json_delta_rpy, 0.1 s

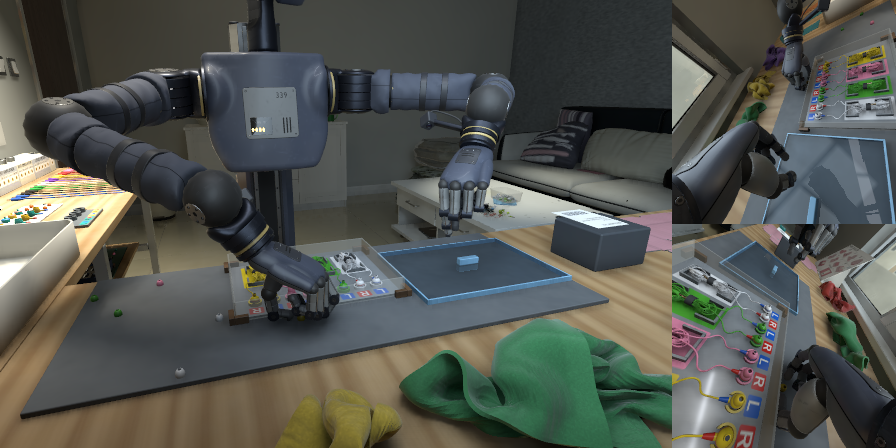R 590 -44 4, 0 0 -100, 25 97 0, 12, tips 18 28 107, 18 65 108, 6 43 74, -10 40 66, -22 39 59. L 528 238 103, 0 0 -100, -64 77 0, 7, tips 15 -31 125, 16 -63 126, 6 -43 74, -10 -40 66, -21 -39 59. Base. Camera 1110 -147 324, -91 28 -30, 29 96 -2

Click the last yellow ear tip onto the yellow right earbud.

{"right": {"grip": 0.08, "thumb": {"thumb_x": 0.1, "thumb_y": 5.0, "thumb_z": 0.4}, "index": {"index_x": 0.8, "index_y": -4.1, "index_z": -0.1}}}
